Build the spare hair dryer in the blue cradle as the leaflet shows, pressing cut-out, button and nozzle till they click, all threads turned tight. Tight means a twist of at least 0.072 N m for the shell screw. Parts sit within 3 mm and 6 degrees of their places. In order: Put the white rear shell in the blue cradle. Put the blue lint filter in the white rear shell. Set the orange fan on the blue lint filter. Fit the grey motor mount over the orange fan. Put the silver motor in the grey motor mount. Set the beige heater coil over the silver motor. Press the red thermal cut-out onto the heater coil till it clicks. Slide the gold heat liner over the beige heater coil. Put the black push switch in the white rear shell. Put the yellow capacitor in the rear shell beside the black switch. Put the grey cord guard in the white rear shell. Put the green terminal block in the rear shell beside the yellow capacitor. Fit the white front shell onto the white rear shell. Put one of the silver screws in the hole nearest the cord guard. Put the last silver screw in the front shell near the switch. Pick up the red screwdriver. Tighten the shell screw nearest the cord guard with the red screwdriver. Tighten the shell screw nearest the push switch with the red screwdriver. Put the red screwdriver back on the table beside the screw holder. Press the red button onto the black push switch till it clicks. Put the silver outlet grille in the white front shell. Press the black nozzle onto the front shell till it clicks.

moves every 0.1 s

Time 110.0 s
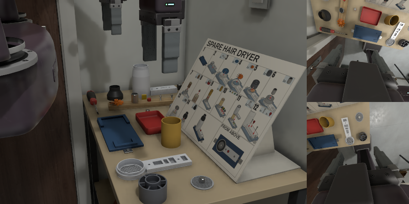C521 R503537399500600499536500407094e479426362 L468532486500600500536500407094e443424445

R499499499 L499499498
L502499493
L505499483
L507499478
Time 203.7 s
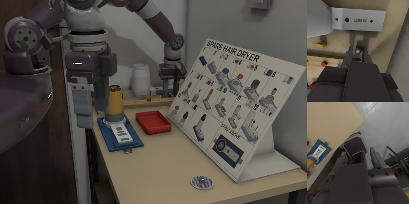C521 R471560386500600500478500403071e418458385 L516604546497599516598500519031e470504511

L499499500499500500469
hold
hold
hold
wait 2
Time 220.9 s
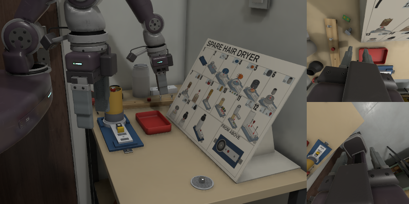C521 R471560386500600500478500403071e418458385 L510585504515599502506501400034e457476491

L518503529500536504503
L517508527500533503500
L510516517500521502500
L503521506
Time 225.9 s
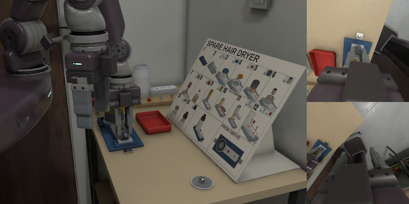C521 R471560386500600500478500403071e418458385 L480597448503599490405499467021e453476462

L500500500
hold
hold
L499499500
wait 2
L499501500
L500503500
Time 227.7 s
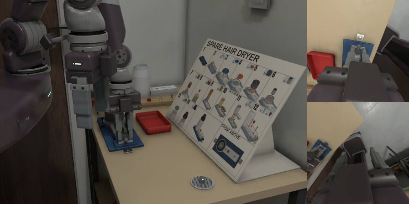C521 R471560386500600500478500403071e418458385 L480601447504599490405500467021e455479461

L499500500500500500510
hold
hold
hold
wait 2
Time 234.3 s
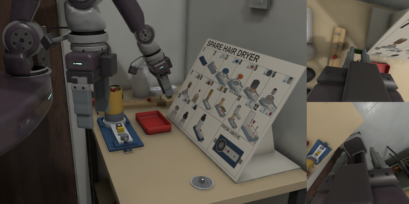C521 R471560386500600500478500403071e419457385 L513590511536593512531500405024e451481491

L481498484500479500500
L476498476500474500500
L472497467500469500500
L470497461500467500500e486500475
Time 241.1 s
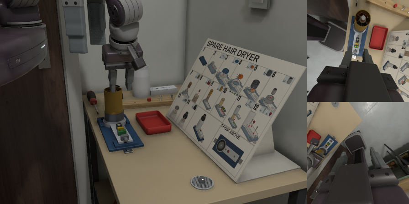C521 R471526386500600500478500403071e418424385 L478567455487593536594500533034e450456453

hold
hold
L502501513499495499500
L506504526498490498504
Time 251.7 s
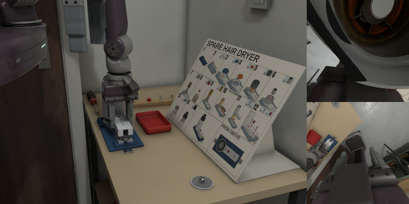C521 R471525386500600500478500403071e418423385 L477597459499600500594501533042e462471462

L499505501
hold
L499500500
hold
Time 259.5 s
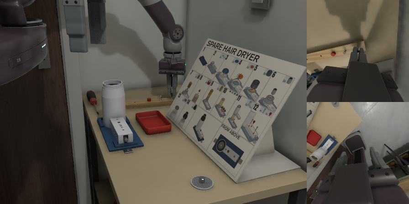C521 R471525386500600500478500403071e418423385 L517596532501600500598499480008e473490510

L496466494
L493463487
L486471472
L479484459
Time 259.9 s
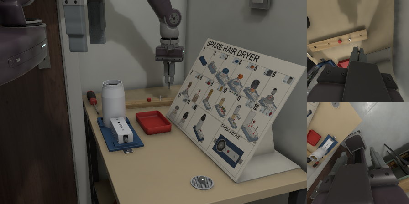C521 R471525386500600500478500403071e418423385 L514584526501600500598499480008e470476506

L476492453
L476495452
L475496452
L475496452
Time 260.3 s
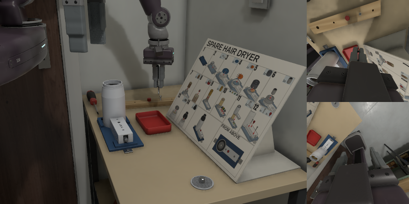C521 R471525386500600500478500403071e418423385 L503581503501600501598499480008e466466494

L475496452
L475496452
L476497452
L476497452
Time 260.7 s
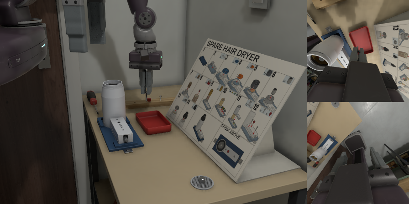C521 R471525386500600500478500403071e418423385 L495580484501600501598499480008e463460481

L475496452
L475496452
L475497452
L476499454
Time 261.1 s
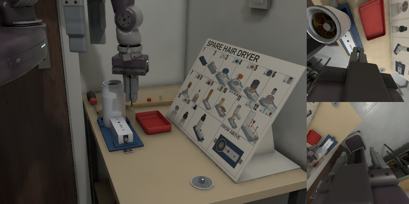C521 R471525386500600500478500403071e418423385 L485579463501600501598499480008e457457467

L481509463
L487519474
L493520486
L497516496
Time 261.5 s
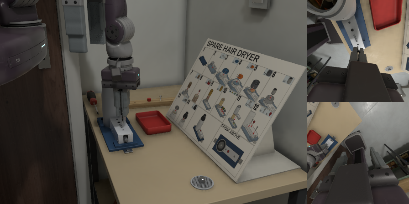C521 R471525386500600500478500403071e418423385 L479586451500600500598500480008e457461458

L499510500
L499505500
L499502500
hold
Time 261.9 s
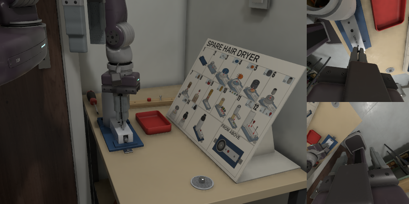C521 R471525386500600500478500403071e418423385 L479588451500600500598500480008e459464458

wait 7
L499499501
hold
hold
hold
Re500499500 L499503500497500499500e498504505
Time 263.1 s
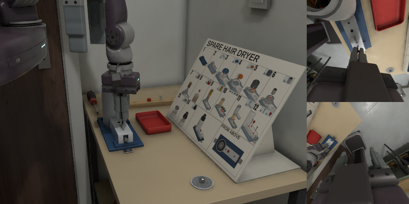C521 R471525386500600500478500403071e418423385 L479588451500600499598500480008e459464458

L500505501495500499500e499505508
L500505502497500499500
L499505502
L499503501
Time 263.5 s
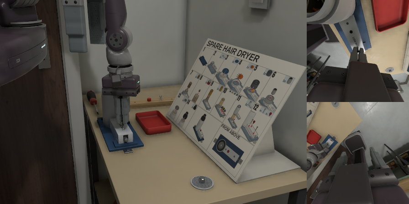C521 R471525386500600500478500403071e418423385 L479591452501600496598498480008e459466460

L499501500
hold
hold
hold
L499504500
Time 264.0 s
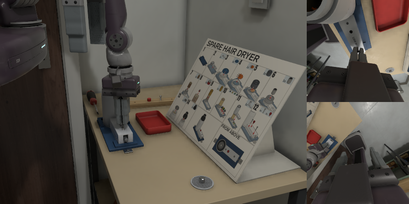C521 R471525386500600500478500403071e418423385 L479591452501600496598498480008e459467460

L499510500
L499511501
L499509501
L499505500
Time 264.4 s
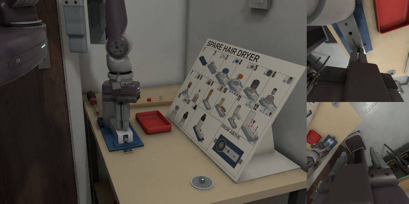C521 R471525386500600500478500403071e418423385 L479595452501600496598498480008e460470459

hold
hold
hold
hold
L499499500
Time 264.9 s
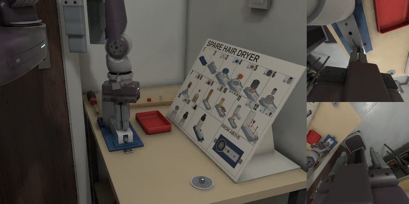C521 R471525386500600500478500403071e418423385 L479595452502600496598497480008e460470459

L499496500
hold
hold
L499498501
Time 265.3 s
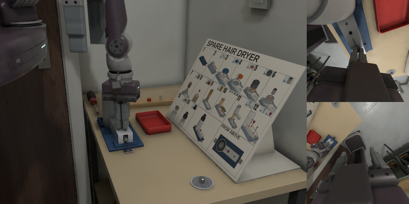C521 R471525386500600500478500403071e418423385 L479594451501600496598498480008e460470459

hold
hold
L499500500
hold
hold
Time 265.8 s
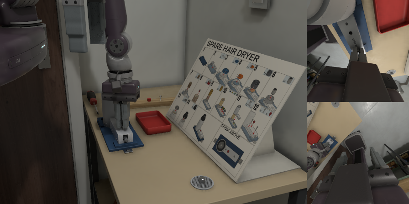C521 R471525386500600500478500403071e418423385 L479594452501600496598498480008e460470459

hold
L499490500499501500500
L499481501498503500500
L499484501497508500500
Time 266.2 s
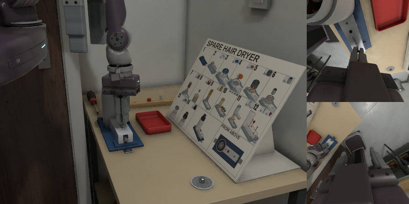C521 R471525386500600500478500403071e418423385 L479589452502600494597497477008e457466461

L499491500495513501500
L499495500493515501500
L500497500493515501500
L500499500493515502500
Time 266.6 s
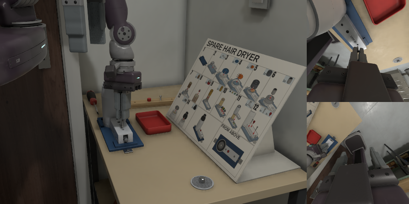C521 R471525386500600500478500403071e418423385 L479588452498599485591495459008e453467466

L499499500494515502500
L499499500494515502500
L498499501494514502500
L498500501496511502500
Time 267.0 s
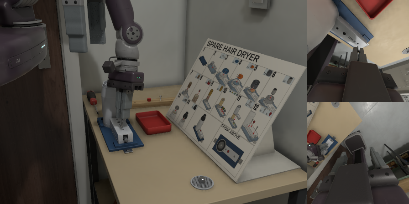C521 R471525386500600500478500403071e418423385 L479588452490597477578493438008e454469470

L499501501497507501500
L499502500
L499503500500501500500
L499501500
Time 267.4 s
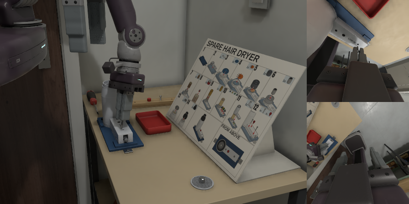C521 R471525386500600500478500403071e418423385 L479589452488596476575493435008e455471470

hold
hold
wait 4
L499500500503500498500
L499500500506500496500
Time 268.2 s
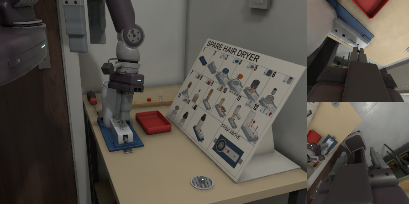C521 R471525386500600500478500403071e418423385 L479589452490597479575493434008e454471470

L499499500509500494500
L499498500510500493500
L499498499508500494500
L499499499506500496500
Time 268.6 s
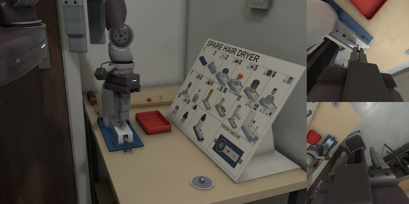C521 R471525386500600500478500403071e418423385 L479588451499600491575495434008e453467464

L500501500
L500502500501500499500
L500502501
L499502501
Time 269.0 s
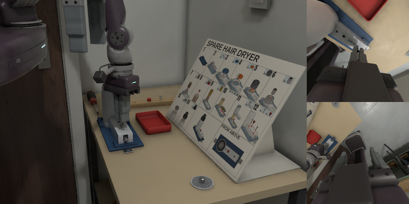C521 R471525386500600500478500403071e418423385 L479590451500600493575496434008e454467462

L499503500
L499504500
hold
hold
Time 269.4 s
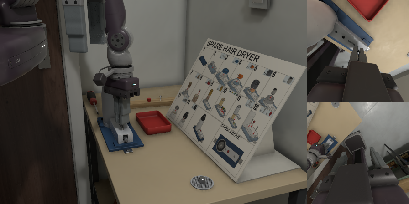C521 R471525386500600500478500403071e418423385 L479591451500600493575496434008e454469462

hold
L499505500
L498510500
L499510500
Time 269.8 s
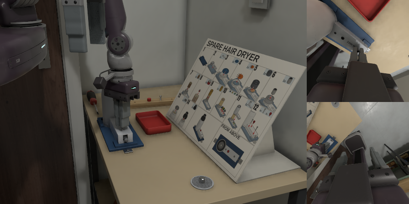C521 R471525386500600500478500403071e418423385 L479593451500600493575496434008e455471462

L499507500
L499503500
hold
hold
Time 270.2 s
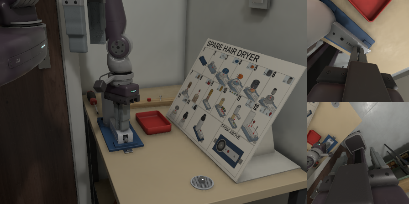C521 R471525386500600500478500403071e418423385 L479595451500600493575496434008e456472462

hold
hold
hold
L499500501500500500510
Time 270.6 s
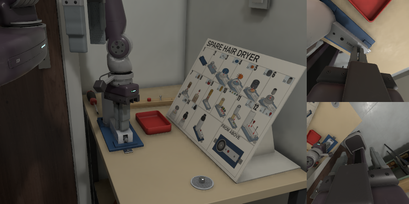C521 R471525386500600500478500403071e418423385 L479595451500600493575496434008e456472462

hold
hold
L500499500
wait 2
L499486500
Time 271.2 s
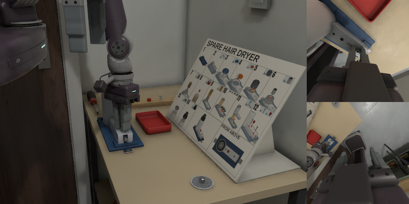C521 R471525386500600500478500403071e418423385 L479596451500600493575496434018e456472462

L499474500
L499481500
L499493501
hold
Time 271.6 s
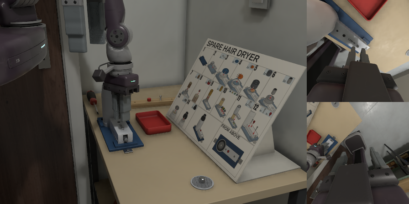C521 R471525386500600500478500403071e418423385 L479588451500600493575495434018e454466463

hold
L497488506500501500500
L493475512
L490465519501502500500e479471515
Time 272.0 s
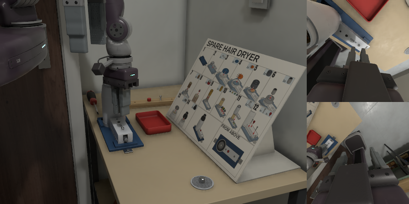C521 R471525386500600500478500403071e418423385 L478583454500600493574495433018e451462465

Re500501500 L488459525502503500500
L487459530502502500500
Re499502500 L485461533502502501500e478466519
Re499501500 L484466536502503501500e484466518
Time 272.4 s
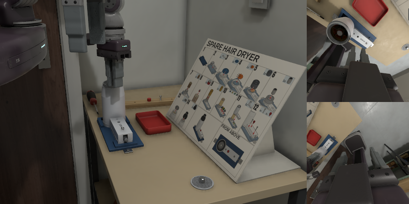C521 R471525386500600500478500403071e418424385 L472566466500600495572496430018e439447473

Re499501500 L483471540503503501500e486470518
Re499502500 L481477544503502501500e488475519
L480483545503503500500
L481490542
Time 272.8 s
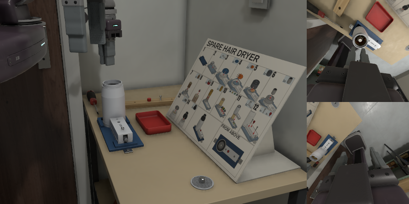C521 R471525386500600500478500403071e418424385 L464555484501600498568498427018e432436482

L483496537502502501500
L489506524
L495514511
L498511504
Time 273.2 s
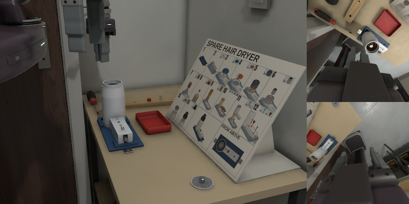C521 R471525386500600500478500403071e418424385 L459557495500600499567499426018e432437487

hold
L499500500
hold
hold
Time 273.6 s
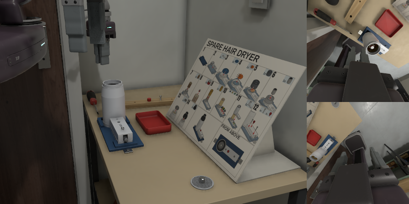C521 R471525386500600500478500403071e418424385 L459559495500600499567500426018e433437487

hold
hold
L501499499
hold
hold
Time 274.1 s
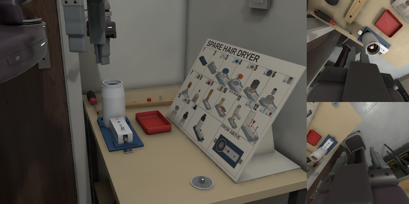C521 R471525386500600500478500403071e418424385 L459558495500600499567500426018e433437487

L499500500
hold
B500499503
B500495513
B500489526
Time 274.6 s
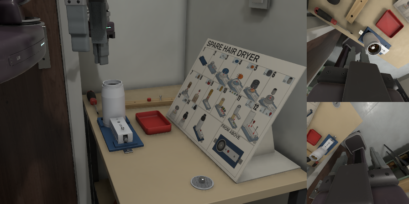C521 R472525387500600499480500402071e418424384 L458559496500600499569500428018e432437487

B500484539
B500480551
B501476560
B501473567
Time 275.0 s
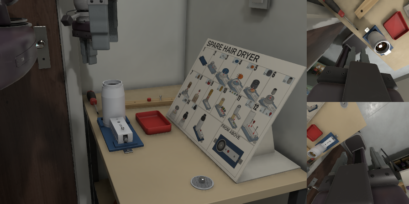C521 R479525391500600500496500400071e426424380 L447559496500600499580500440018e424437484

B501472572
B501471573
B501471572
B501473568
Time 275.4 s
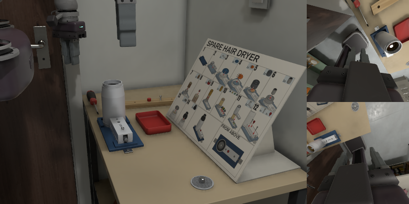C521 R488525399500600500519500402071e438424377 L433559494500600499591500459018e413437477

B501476561
B501479552
B500483542
B500489529
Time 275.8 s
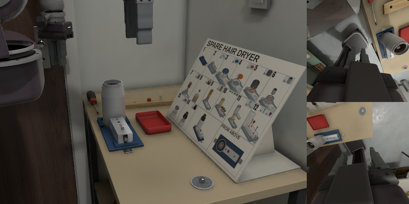C521 R492525405500600500533500406071e447424376 L424559491500600499596500473018e406437470

B500494515
hold
hold
hold
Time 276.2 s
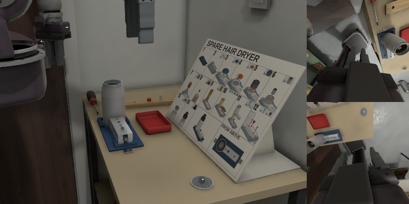C521 R493525406500600500535500406071e448424376 L423559491500600499597500475018e405437469

hold
hold
L514501505502500500500e510501505
Re501499501 L528503512503499499500e521504510
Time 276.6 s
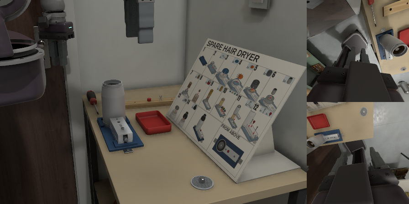C521 R492525405500600500534500406071e449424376 L427559492500600501597500475018e407438470

L540505517505499499500
L548506520506499498503
L551505521506499498500
L551505521506499498500
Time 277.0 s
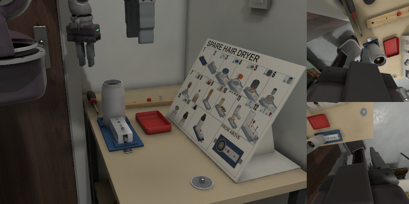C521 R493525406500600500534500406071e449424376 L445561501501600508597501476021e419443474

L552505521506499497500
L551506521506499497500
L551506522507499498500
L551505522507499498500
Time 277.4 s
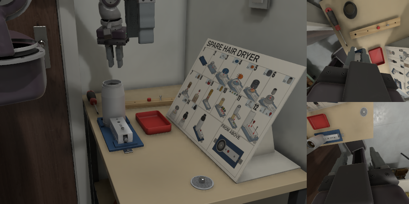C521 R493525406500600500534500406071e449424376 L467564510503599517598501478021e431452476

L551504522507499497500
L551505522507500497500
L551505521507499498500
L550505521507499498503
